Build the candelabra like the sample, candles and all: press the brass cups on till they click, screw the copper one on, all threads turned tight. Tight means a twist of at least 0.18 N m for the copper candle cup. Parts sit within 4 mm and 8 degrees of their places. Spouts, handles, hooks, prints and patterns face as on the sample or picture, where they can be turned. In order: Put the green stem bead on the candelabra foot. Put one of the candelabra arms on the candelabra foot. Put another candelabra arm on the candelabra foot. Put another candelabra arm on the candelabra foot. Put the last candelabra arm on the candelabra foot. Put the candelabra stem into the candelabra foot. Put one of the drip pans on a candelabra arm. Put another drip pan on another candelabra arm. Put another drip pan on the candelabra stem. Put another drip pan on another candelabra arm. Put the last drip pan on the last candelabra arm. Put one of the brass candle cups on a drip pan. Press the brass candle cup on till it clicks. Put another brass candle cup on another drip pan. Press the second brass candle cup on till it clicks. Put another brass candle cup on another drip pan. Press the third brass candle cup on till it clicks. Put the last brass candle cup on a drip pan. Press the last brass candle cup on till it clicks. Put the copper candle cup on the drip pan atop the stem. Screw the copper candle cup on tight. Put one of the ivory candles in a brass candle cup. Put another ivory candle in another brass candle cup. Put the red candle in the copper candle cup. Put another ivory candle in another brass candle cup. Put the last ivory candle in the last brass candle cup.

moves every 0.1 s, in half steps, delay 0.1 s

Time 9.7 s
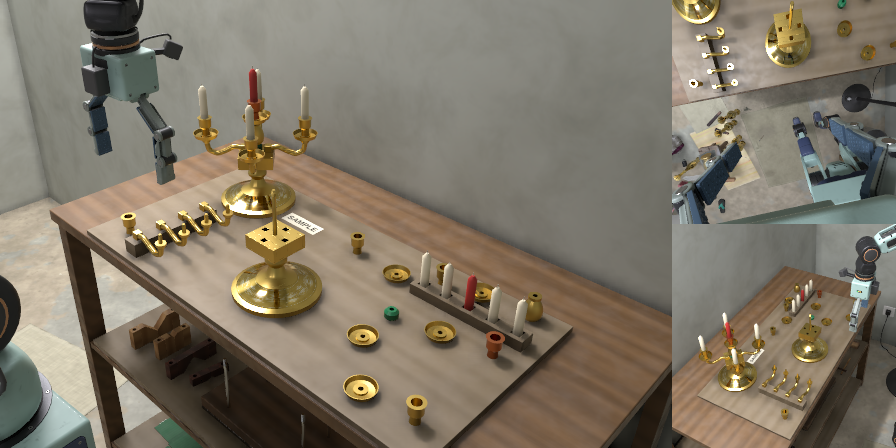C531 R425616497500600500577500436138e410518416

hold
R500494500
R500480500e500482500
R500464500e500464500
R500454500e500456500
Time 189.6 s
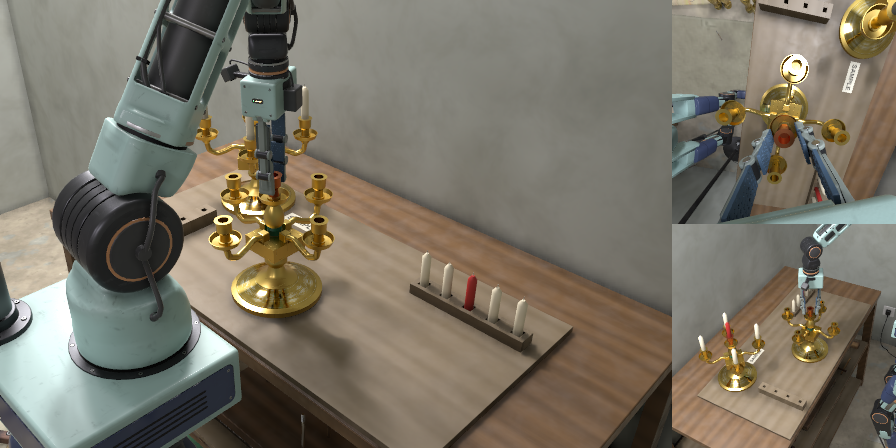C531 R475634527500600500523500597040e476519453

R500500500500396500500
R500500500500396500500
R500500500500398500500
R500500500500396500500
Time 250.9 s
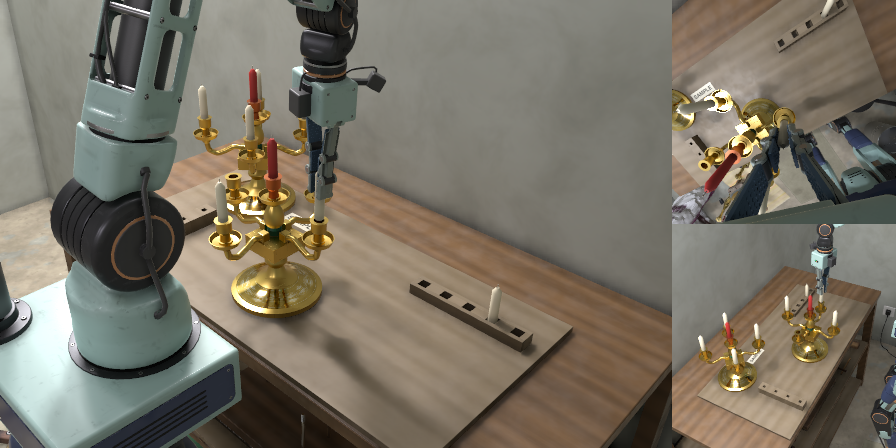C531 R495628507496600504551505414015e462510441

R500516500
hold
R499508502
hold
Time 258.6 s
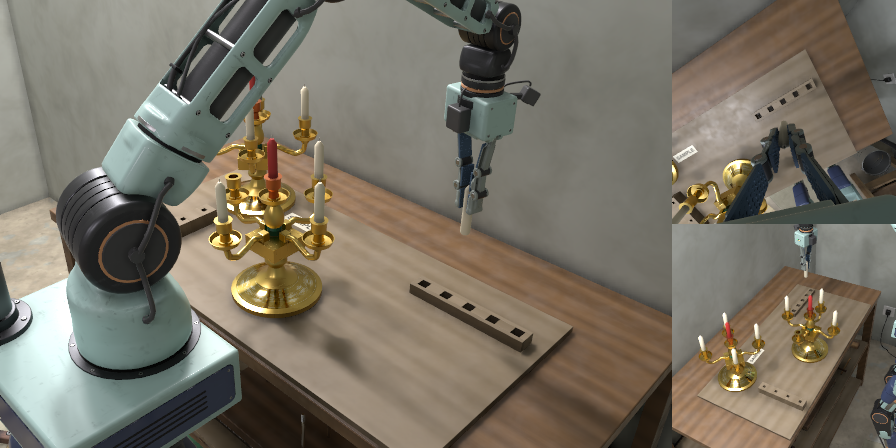C531 R552631507501600500550500413015e494529452

R404464539
R402472538500500500500
R401476540
R401476540
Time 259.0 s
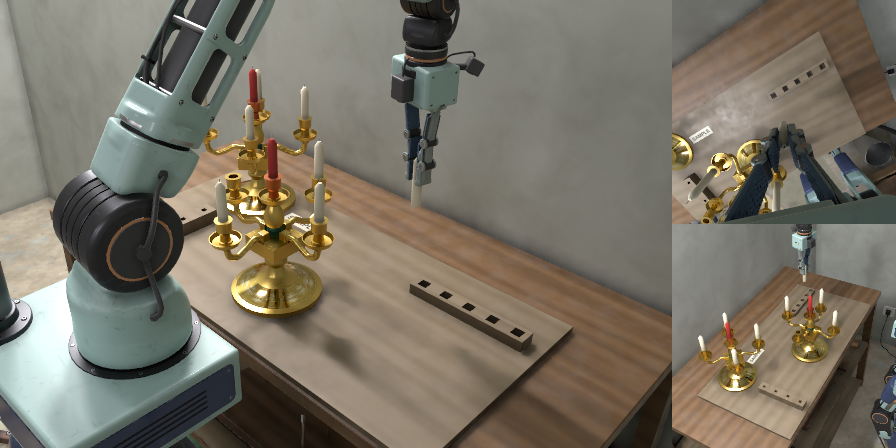C531 R532624515501600499550499413015e482522452

R401476540
R401476540
R401476540
R400478538
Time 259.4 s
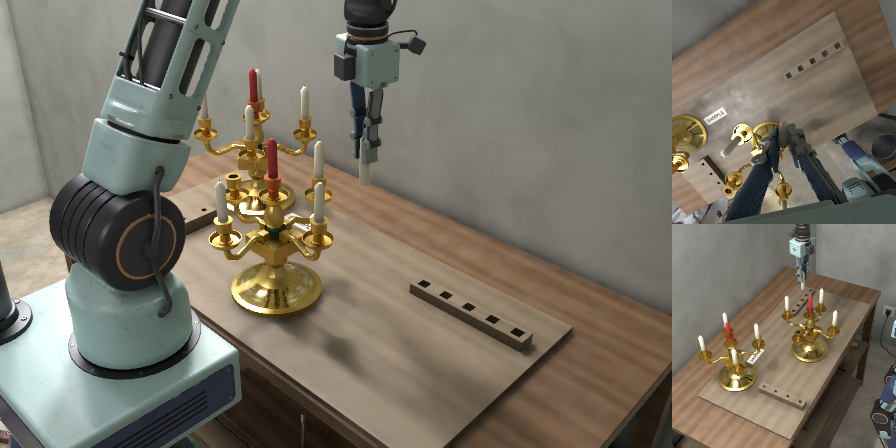C531 R510619524501600499550499413015e472517453

R401478540
R400478541498500499500
R401476540
R401476540
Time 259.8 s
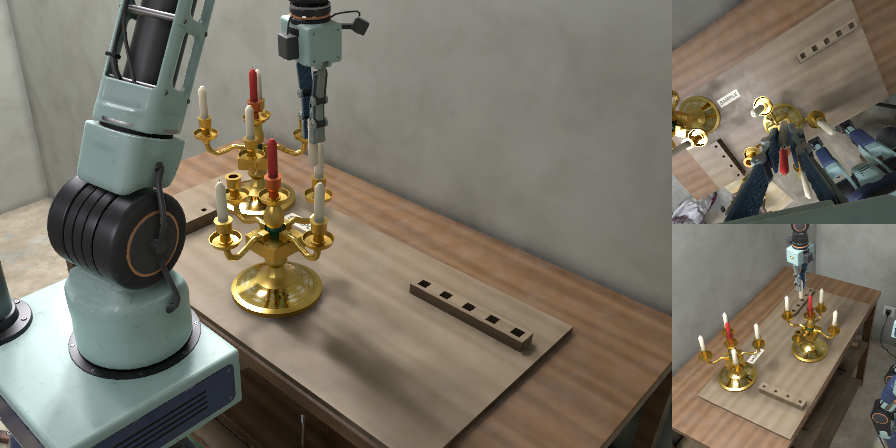C531 R489614533502600498550498413015e464515455

R401478540e481504516
R401484540
R401494540
R412524536
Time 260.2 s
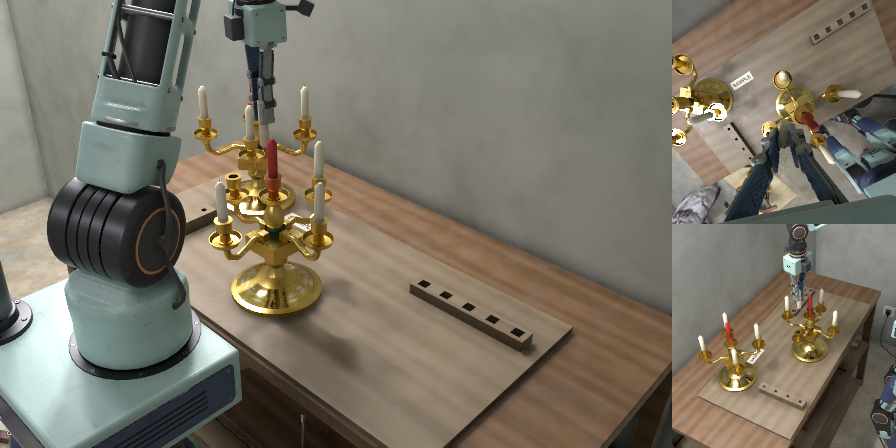C531 R468610542502600498550497413015e458516459

R430554527
R457568516
R481564507
R494546500
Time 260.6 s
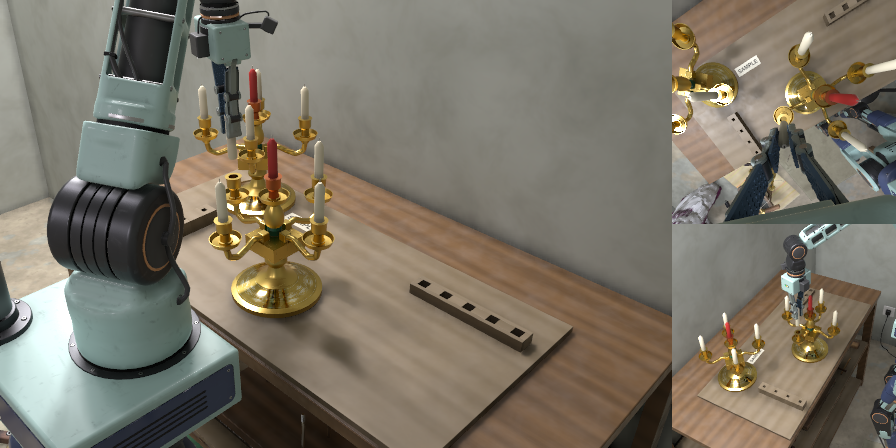C531 R455621547502600498550497413015e455520466

R500524500500500500500
R501510498
hold
hold
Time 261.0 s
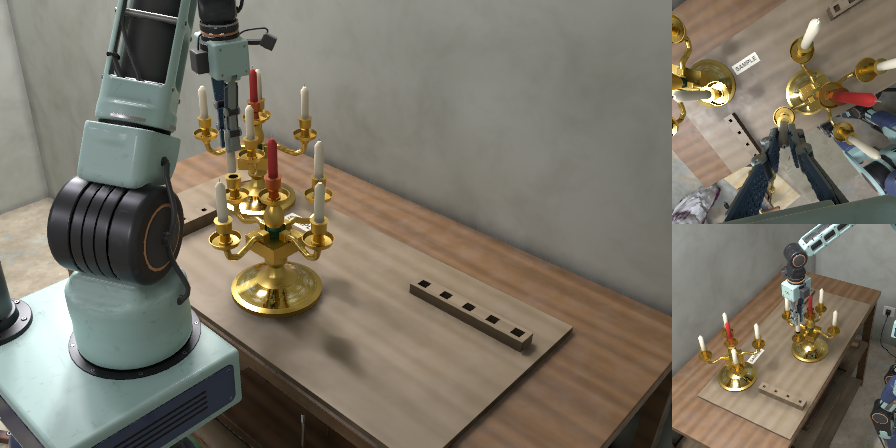C531 R455626548502600498550497413015e455521469

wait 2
R500506500
R503512500
R503516500498498499500
R500514500
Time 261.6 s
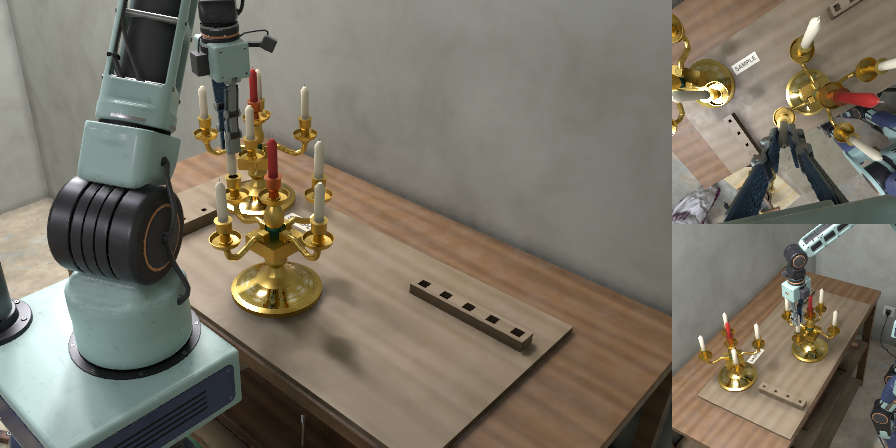C531 R455627548502600498550497413015e455522469

R500514500500500500500
R501518498
R501516498
hold
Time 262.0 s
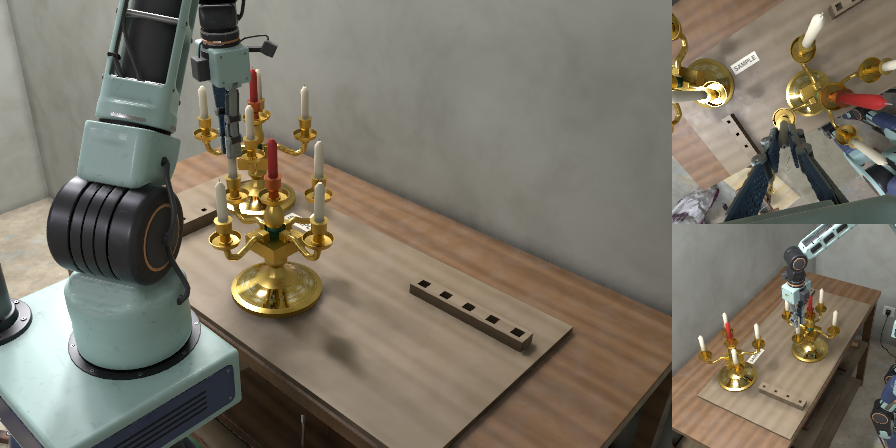C531 R455629548502600498550497414015e456522470

hold
hold
R501516498
R501526498
R501530498
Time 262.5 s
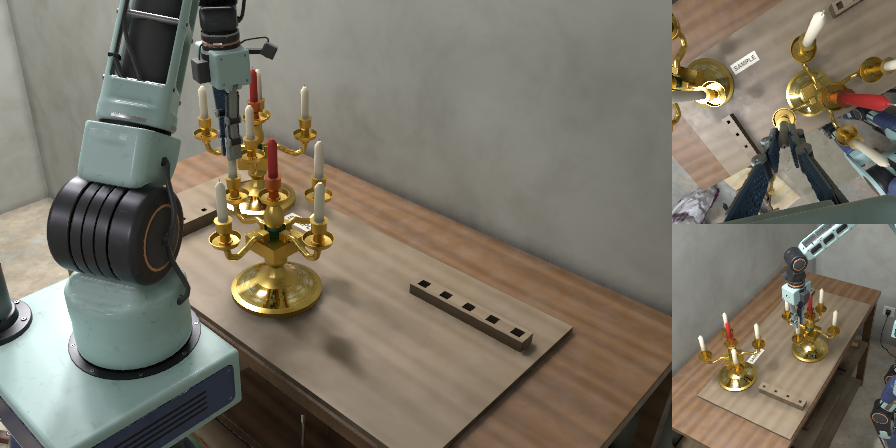C531 R455630548502600498550497414015e456522470

R501528498
R501520498
hold
R501506498
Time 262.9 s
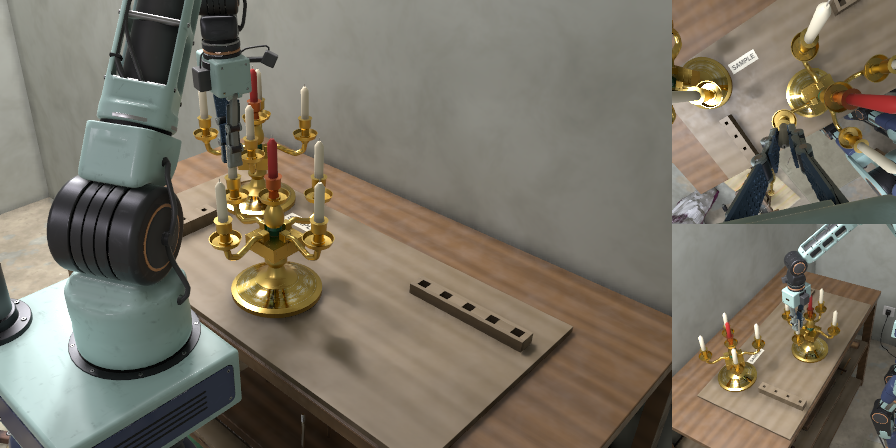C531 R455633548502600498550497414015e456523472

R501500498498498499513
R501500498
R500500500500500500500
hold
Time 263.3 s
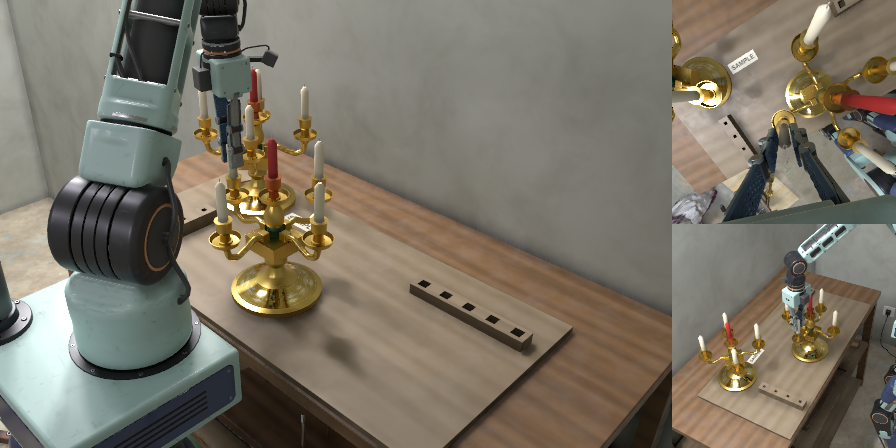C531 R455633547503600497551496414027e456523471

R500496500
R500480500
R499462502
R497444500502500501500
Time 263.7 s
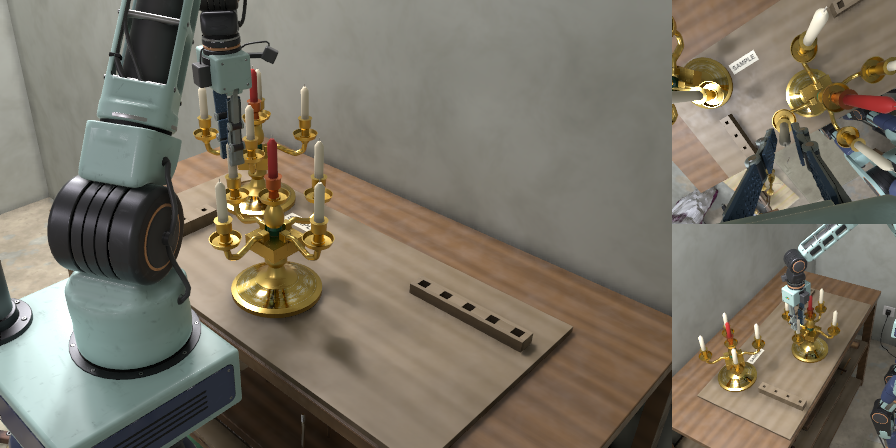C531 R455630548502600498551497414028e456523471

R499434502
R502444504
R502456510499500502540
R506448526500500503540
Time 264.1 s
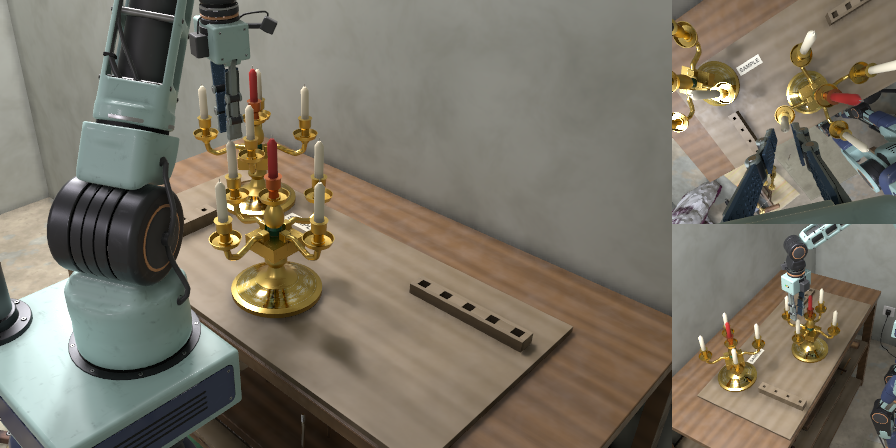C531 R455618548502600499551498414028e455520466

R511430546502500501540
R513420558502500501540
R512422563
R510438550502500501500
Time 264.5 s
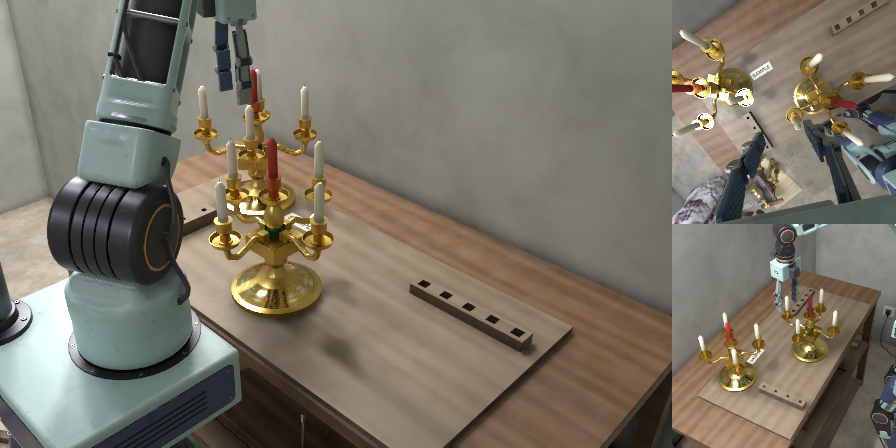C531 R457602558500600500551499414075e455522470

R506460534
R504480517
hold
hold
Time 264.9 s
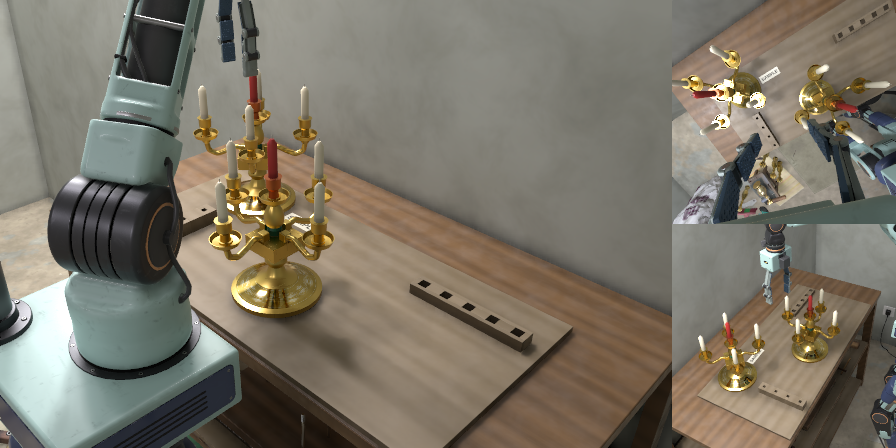C531 R459595564500600500551500414080e456527477

R500500500
hold
hold
hold
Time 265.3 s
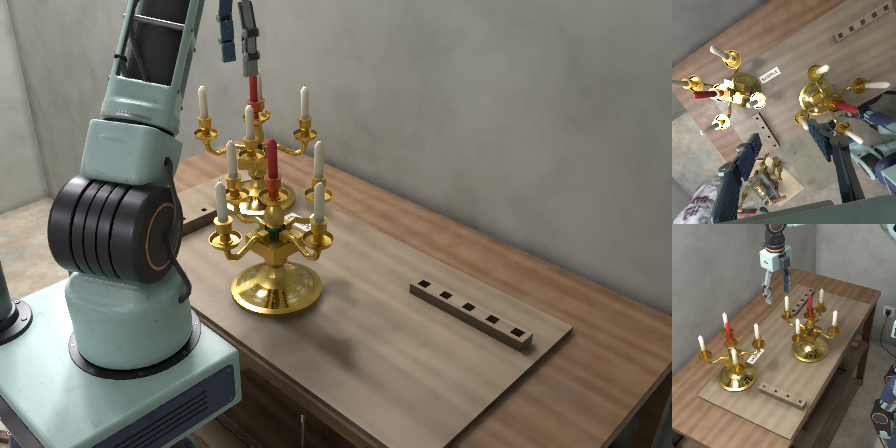C531 R459595564500600500551500414080e455527477

hold
hold
hold
hold
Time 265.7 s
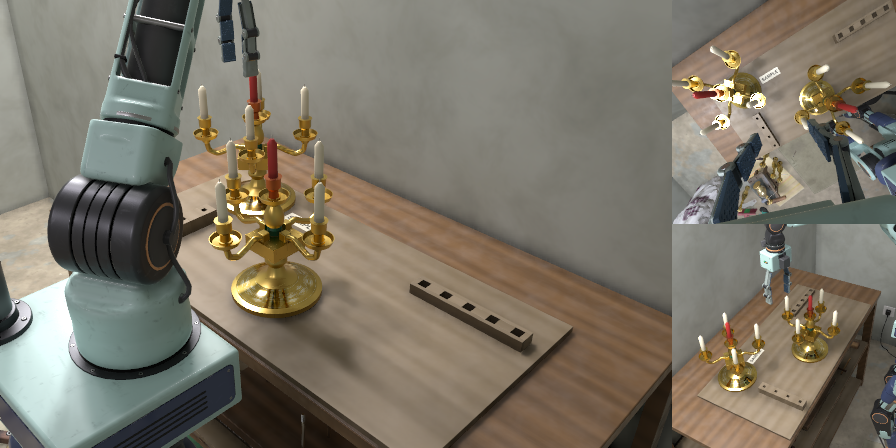C531 R459595564500600500551500414080e455527477

done
